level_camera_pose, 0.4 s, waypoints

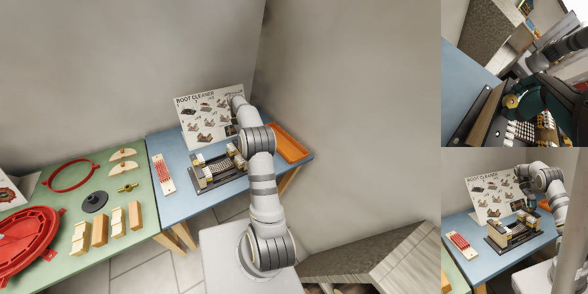R 102 520 484, 0 100 0, 23 0 -97, 27, tips 13 18 104, 20 56 105, 5 57 105. Base. Camera 658, 0 74 68, 100 0 0
R526630371500600500523500403027t500500500i500500500m500500500 B500500500

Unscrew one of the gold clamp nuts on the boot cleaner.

R525630371500600500541500409008t501519496i498487497m499489497
